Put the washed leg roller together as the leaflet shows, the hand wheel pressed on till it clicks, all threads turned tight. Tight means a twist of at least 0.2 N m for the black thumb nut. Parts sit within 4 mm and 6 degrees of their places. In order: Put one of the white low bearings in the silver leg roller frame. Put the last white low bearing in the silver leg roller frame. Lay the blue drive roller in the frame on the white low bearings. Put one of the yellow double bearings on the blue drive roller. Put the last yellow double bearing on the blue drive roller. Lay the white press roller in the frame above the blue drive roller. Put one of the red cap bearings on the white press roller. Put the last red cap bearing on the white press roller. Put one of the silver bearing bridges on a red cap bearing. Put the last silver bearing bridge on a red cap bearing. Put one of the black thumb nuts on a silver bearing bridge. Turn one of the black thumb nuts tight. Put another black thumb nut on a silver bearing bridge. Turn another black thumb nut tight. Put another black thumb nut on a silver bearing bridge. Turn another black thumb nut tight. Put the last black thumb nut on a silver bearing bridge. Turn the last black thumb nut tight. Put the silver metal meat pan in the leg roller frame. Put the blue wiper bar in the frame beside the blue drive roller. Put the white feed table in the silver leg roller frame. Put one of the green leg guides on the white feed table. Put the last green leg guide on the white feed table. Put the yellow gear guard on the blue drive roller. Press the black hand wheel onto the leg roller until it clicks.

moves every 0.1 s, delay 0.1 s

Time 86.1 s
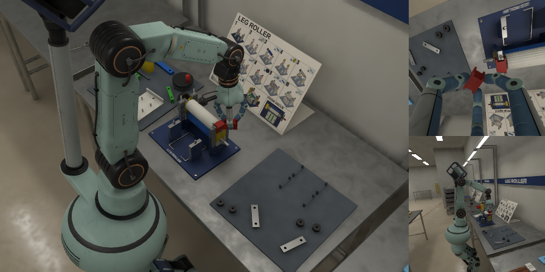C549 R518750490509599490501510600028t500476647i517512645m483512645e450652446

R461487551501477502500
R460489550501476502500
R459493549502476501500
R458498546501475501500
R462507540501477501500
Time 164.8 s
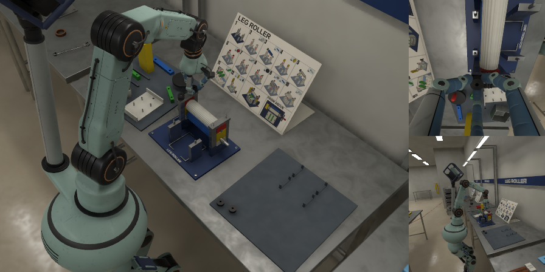C549 R492760532500600500400500504020t500483646i517508646m484510646e448658468

R500500500500558500500
R501500500500559500500
R500500500501558500500
R500500500501558500500
R501500500500558501500i491495496m506492496
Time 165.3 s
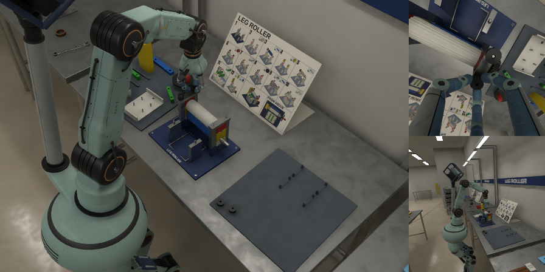C549 R492760532500600500459500591020t500483646i517508646m484509646e448658468

R500500500500559501500
R500500500500559500500
R500500500500558500500
R500500500501558500500
R501500500501559500500
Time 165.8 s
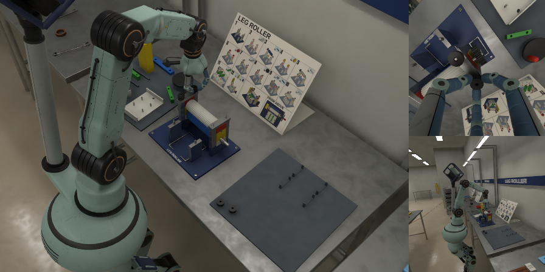C549 R492760532500600500564500577020t500482646i516508646m484509646e448658468

R501500500500558501500
R500500500500558501500
R500500500500558500500
R500500500500558500500
R500500500501559500500
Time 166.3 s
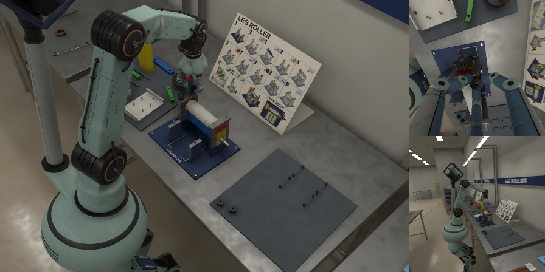C549 R492760532500600500597500477020t500482646i516508646m484509646e448658468

R500500500501559500500
R500500500500557500500
R500500500500558500500
R500500500500559500500
R500500500500558500500
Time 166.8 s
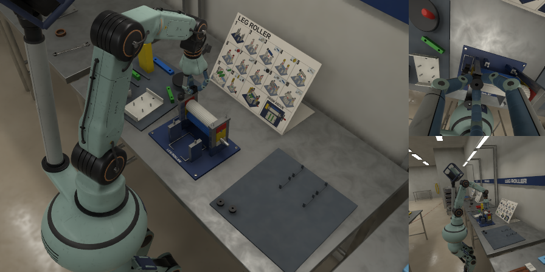C549 R492760532500600500522500402020t500482646i516508646m483509646e448658468

R500500501500554500500t500507497i494496497m505494497
R500500501500533500500t500502499i498499499m502498499
R500500500500507500500t500499500i501500500m499500500
R500500500500477500500t500497500i503501500m497501500
R500500500500453500500t500497500
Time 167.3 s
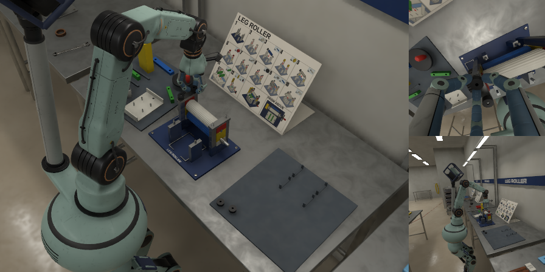C549 R492760532500600500486500401024t500480646i518510647m482509646e448658468

R500500500500443500500
R500500500500441500500i501501500m500501500
R500500500500442500500t500499500
R500500500500442500500
R500500500500442500500i500501500m500501500
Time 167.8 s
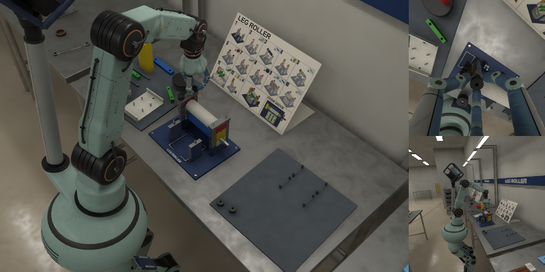C549 R492760532500600500582500443028t500478646i519510647m481511646e448658468

R501500500500442500500
R501500500500442499500
R500500500500442499500
R499500500499442500500
R500500500499442500500
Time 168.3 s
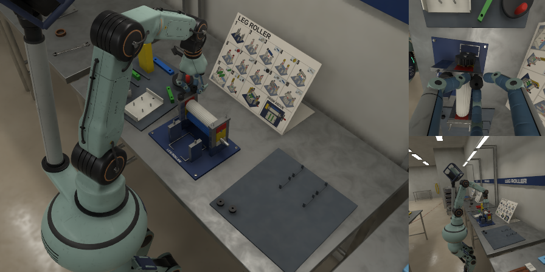C549 R492760532500600500587500548029t500478646i519511647m481511646e448658468

R500500500500442500500
R500500500500441500500
R500500500500441499500
R500500500500442499500
R500500500499442500500
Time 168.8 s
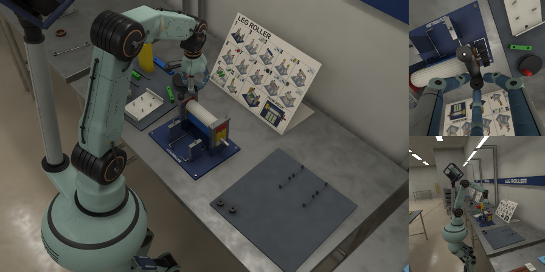C549 R492760532500600501496499600029t500478646i519511647m481511646e448658468

R500500500499441500500
R500500500500441500500
R500500500500442499500
R500500500500442499500
R500500500500442500500
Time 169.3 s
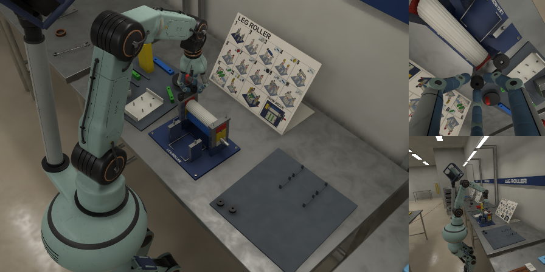C549 R492760532500600500408500540029t500478646i519511647m481511646e448658468

R500500500500442500500
R500500500500442499500
R500500500500441499500
R500500500499446499500t500504500i496498500m504498500
R500500500500466500500
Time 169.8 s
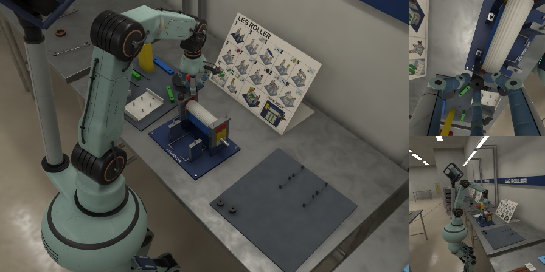C549 R492760532500600500423500437027t500479646i519511647m481511646e448658468

R500500500500489500500t500504500i496497500m504498500
R500500500500498500500i500500499m504497500
Rt500502499i496498498m503498498
Rt500505497i492495496m507496496
Rt500507497i489494495m509495495
R500500500500505500500t500505498i492495497m507496497
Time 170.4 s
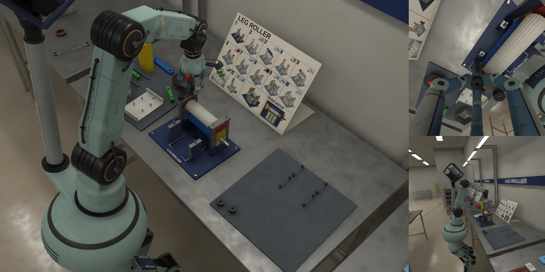C549 R492760532500600500430500429021t500482646i516510646m484509646e448658468

R500500500500525500500
R500500500500547500500t500505498
R500500500500556500500t500506498i491496496m508495496
R500500500500558500500t500507497i489495495m509494495
R500500500500558500500m510494495
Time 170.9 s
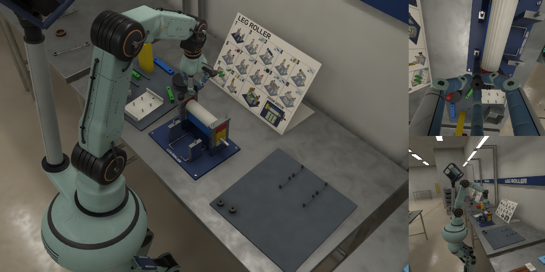C549 R492760532500600500400500491020t500482646i516509647m485509646e448658468

R500500500501559500500
R500500500501559500500
R500499500500559501500
R500499501500560501500
R500500501500558500500
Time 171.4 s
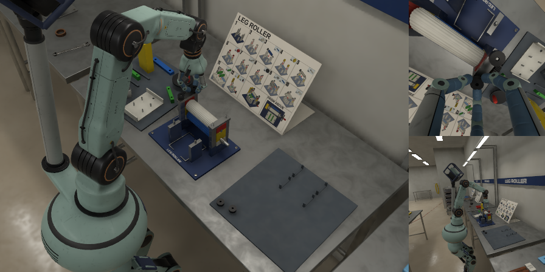C549 R492760532500600500449500586020t500482646i517508646m485509646e448658468

R500500500501558500500i488496495m509494496
R500499500501558500500
R501499500500558500500
R501500501500558500500
R500500501501559500500
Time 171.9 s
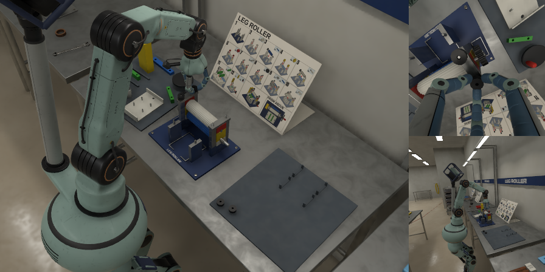C549 R492760532500600500555500584020t500482646i516508647m485509646e448658468

R500499500501559500500
R501499500500559501500
R501500500500558501500
R500500500501558500500t500508497i489497495m509494495
R500499500501558500500
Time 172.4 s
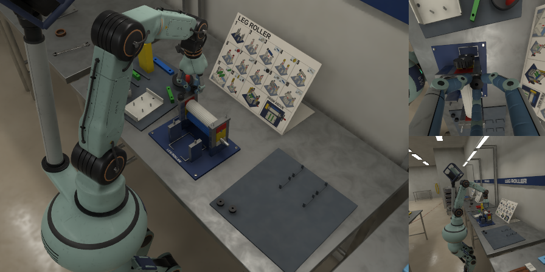C549 R492760532499600500599501486020t500482646i516508646m484509646e448658468

R500499500500558500500
R500500500500558500500
R500500500500558500500
R500499500500558500500
R500499500500558500500
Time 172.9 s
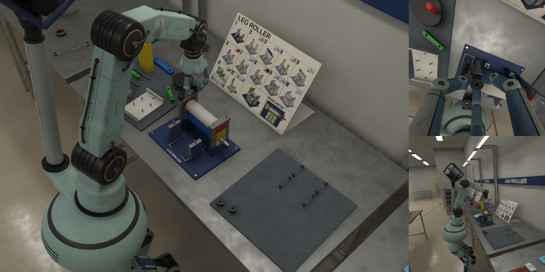C549 R492760532500600500532500405020t500482646i515509646m484509646e448658468

R500499500500555500500t500506498i492497497m508495496
R500499500500533500500t500502499i497499499m503498499
R500500500500507500500t500499500i501500500m499500500
R500500500500477500500t500497500i502501500m497501500
R500500500500453500500t500497500i502501500m497501500
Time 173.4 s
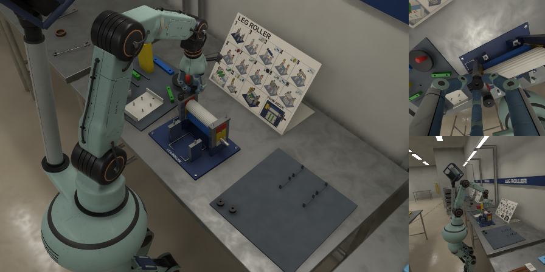C549 R492760532500600500477500403023t500481647i517510647m483509647e448658468

R500500500500443500500
R500500500500442500500
R500500500500441500500i501501500
R500500500500441500500t500499500m500501500
R500500500500441499500
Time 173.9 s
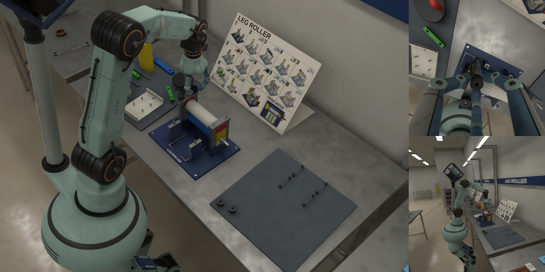C549 R492760533500600500575500433028t500478646i519511647m480510647e448658468

R500500500500443499500i501500500
R500500500499442500500
R500500500499442500500
R500500500500441500500
R500500500500441500500
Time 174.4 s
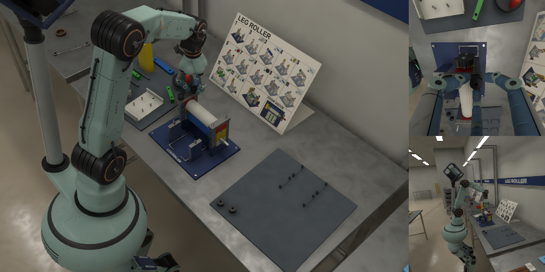C549 R492760533500600500593500537029t500478647i520511647m480511647e448658468

R500500500499441500500
R500500500499442500500
R500500500500442500500
R500500500500441500500
R500500500500441500500
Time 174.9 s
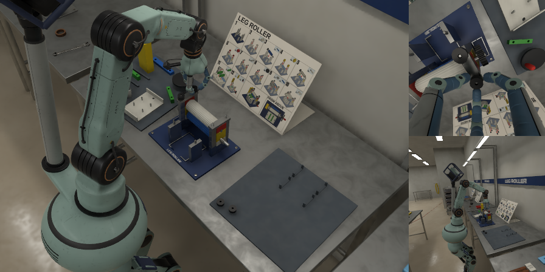C549 R492760533500600500508500600029t500478647i520511647m480511647e448658468

R500500500500441500500
R500500500500442499500
R500500500500442499500
R500500500499442499500
R500500500499442499500
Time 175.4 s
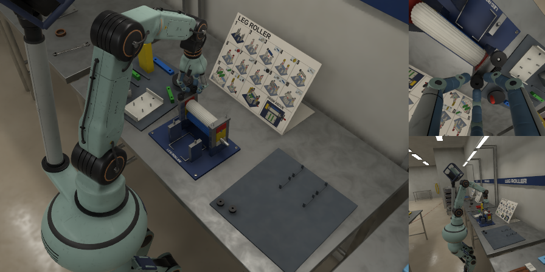C549 R492760533500600501414500551029t500478647i520511647m480511647e448658468

R500500500500441500500
R500500500500441500500
R500500500500442500500
R500500500500446500500t500505500i495497499m505497499
R500500499500467499500
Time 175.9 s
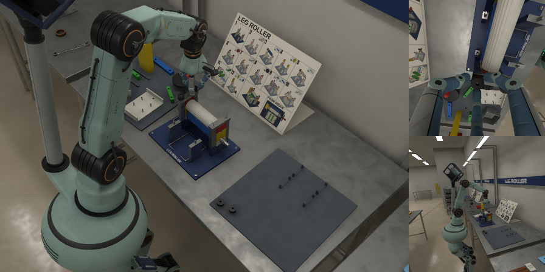C549 R492760533500600500416500446029t500478647i519511647m481511647e448658468

R500500499500487499500t500505500i495497500m505497500
R500500500t500501499i498499499m502499499
Rt500504498i494497497m507498497
Rt500508496i490494494m511495494
Rt500507497i491494495
R500500500500504500500t500505498i493496497m508497497
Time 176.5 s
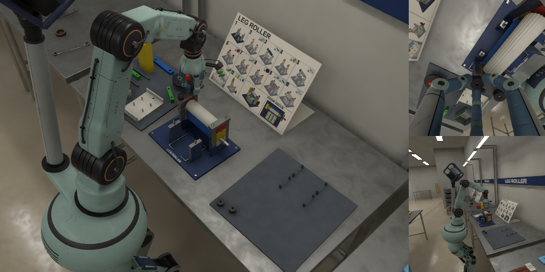C549 R492760532500600500429500430020t500482646i516509646m484508646e448658468

R500499500500525500500
R500499500500547501500
R500500500500556501500i492496496m508496496
R500500500500558500500t500506497i490495495m508495496
R500499500500559500500t500507497i489495495m509494495
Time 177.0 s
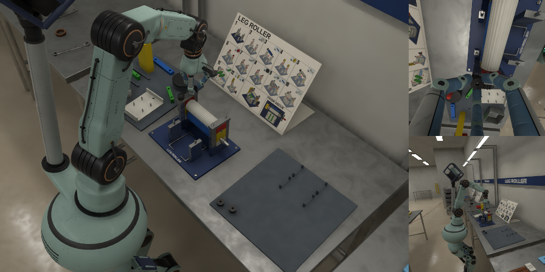C549 R492760533500600500400500492020t500482646i516509647m485509646e448658468

R500499500500559500500
R500500500500559500500
R500499500500559500500i489495494
R500499500500558500500
R500499500501559500500
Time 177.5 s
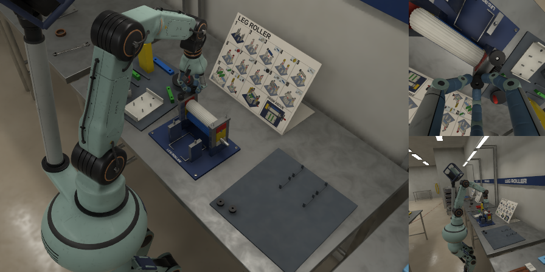C549 R492760532500600499450501587020t500482646i516508646m485509646e448658468

R500499500501558500500
R500499500500559500500
R500499501500559501500
R500499501501559500500
R500499500501558500500
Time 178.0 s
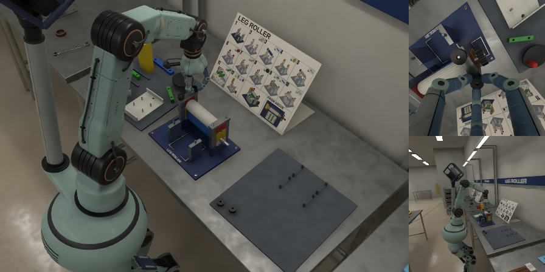C549 R492761532500600499555501583020t500482646i516508646m484508646e448658468

R500499500500559500500
R500499501500559500500
R500499501501558500500
R501499500501558500500
R501499500500558500500
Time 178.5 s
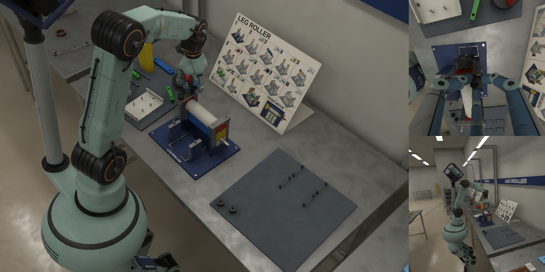C549 R492761532499600500599501487020t500482646i516508646m484508646e448658468

R500499501500558500500
R500499500500559500500
R501499500500559500500
R501499500500559500500
R500499500500559499500
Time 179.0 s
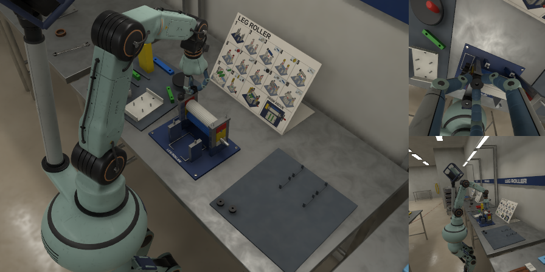C549 R492761532499600500532500405020t500482646i516509646m484508646e448658468

R500499500500554499500t500506498i493496497m508497497
R501499500501533500500t500502499i497499499m503499499
R501499500500507500500t500499500i501501500m499500500
R500499500500477500500t500496500i502501500m497501500
R500499500500453500500t500497500
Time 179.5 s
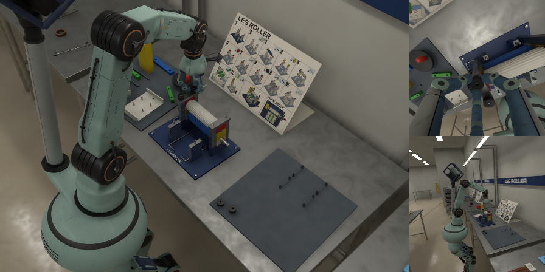C549 R492760533500600500476500403023t500481646i517510646m482509647e448658468

R500500499500443500500
R500500500500442500500
R500500500500442500500i501501500
R500500500500441499500t500499500m500501500
R500501500500441499500i501501500
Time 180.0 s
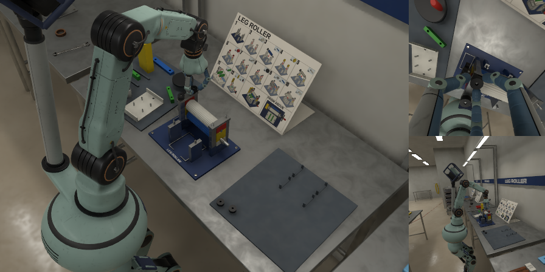C549 R492760532499600500575501433027t500478646i518510646m481510647e448658468

R500500500499442500500
R500500500499442500500
R500500500500442500500
R500500500500442500500m499500500
R500500500500442500500
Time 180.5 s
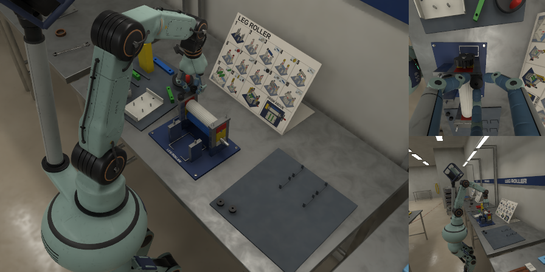C549 R492760532500600500593500538028t500477646i519511646m481511647e448658468

R500500500499442500500
R500500500499443500500
R500500500500443500500
R500500500500442500500
R500500500500441500500
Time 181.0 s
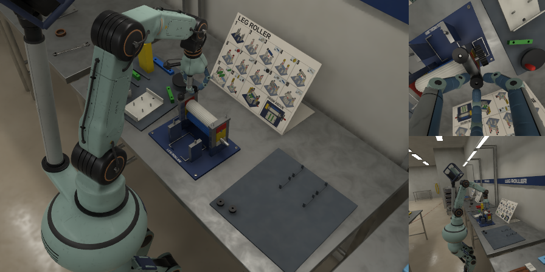C549 R492760532500600500507500600029t500477646i519511646m480511647e448658468

R500500500500442500500
R500500500500441499500
R500500500500442499500
R500500500499442500500
R500500500499442500500
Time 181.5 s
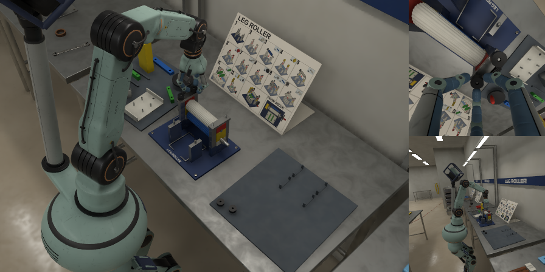C549 R492760532500600500414500551029t500477646i519511646m480511647e448658468

R500500500500442500500
R500500500500442500500
R500500500500442500500
R500500500500445500500t500505500i496498500m505498500
R500500500500466500500
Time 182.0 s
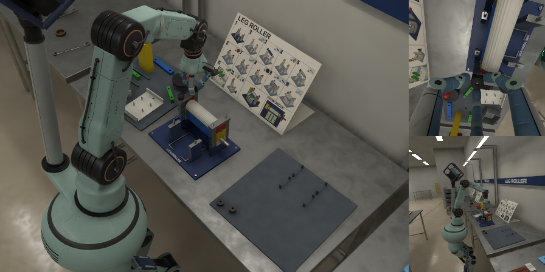C549 R492760533500600500416500446029t500478646i519511646m480511647e448658468

R500500500500487500500t500505500i496498500m505498500
Rt500501500i499499499m502499499
Rt500503498i495496497m506497497
Rt500506497i491494495m510495495
Rt500508496i489493494m512494494
R500500500500504499500
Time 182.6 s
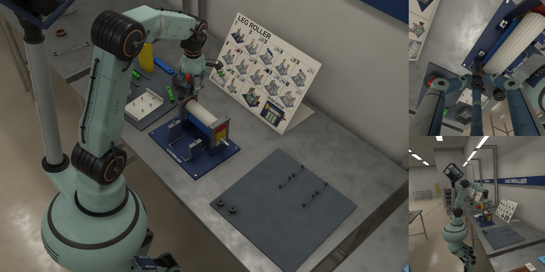C549 R492760533499600500429500430021t500483646i516510646m484509646e448658468

R500500500500525500500
R500499500501547500500i490494495
R501499500500556500500m510493495
R500500500500557500500
R500500500500558500500
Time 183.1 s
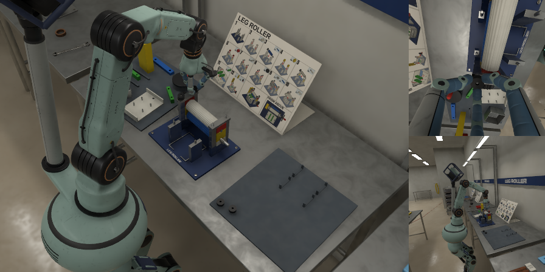C549 R492760533500600500400500492020t500483646i517509646m485510646e448658468

R500499499500559500500
R500500500500558500500
R500500500501559500500
R500499500501558500500
R500500500500559500500i488496495m509493495
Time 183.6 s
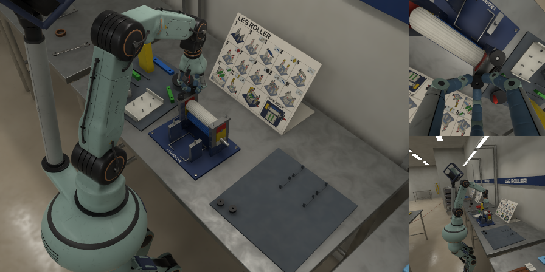C549 R492760532500600500450500586020t500483646i517509646m485509646e448658468

R500500500500558501500
R500500500501558501500
R500500500501558500500
R500500500500558500500
R500500501500559500500
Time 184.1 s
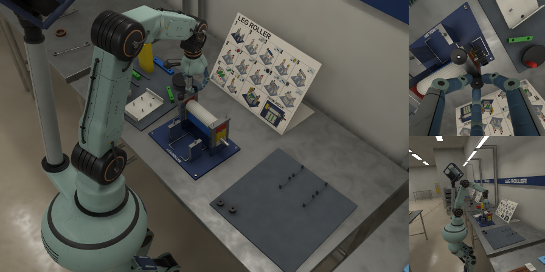C549 R492761532500600500555500584020t500482646i516509646m484508646e448658468

R500500501500559500500
R500500500501559500500
R500500500501559500500i490496496m510495495
R500500500500558500500
R500500501500559500500
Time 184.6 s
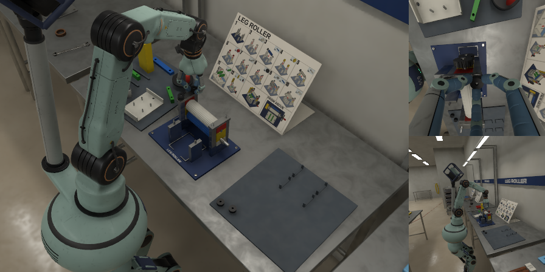C549 R492761532500600500599500487020t500482646i516509646m484508646e448658468

R501500501501558500500
R501500500501558500500
R500500500500558500500
R500500500500558500500
R501500500501559500500
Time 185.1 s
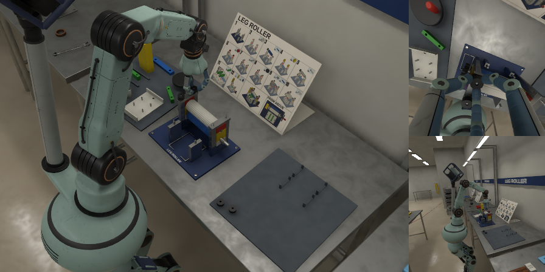C549 R492761532500600500532500405020t500482646i515510646m484509646e448658468

R501500500501555500500t500505498i493496497m508495496
R500500500500534500500t500502499i498499499m503498499
R500500500500506500500t500499500i501501500m499501500
R501500500500478500500t500497500i502502500m497502500
R501500500500456500500
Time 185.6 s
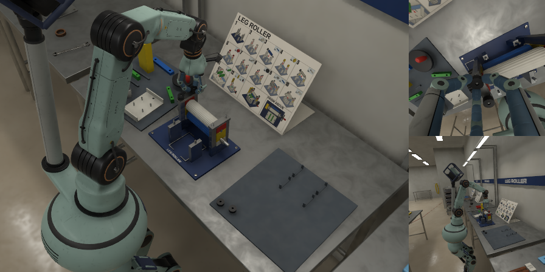C549 R492761532500600500477500403023t500481646i517511646m482510647e448658468

R500500500499447500500
R500500500499446500500t500499500i502500500
R500500500500445500500
R500500500500445500500t500499500
R500500500500445500500
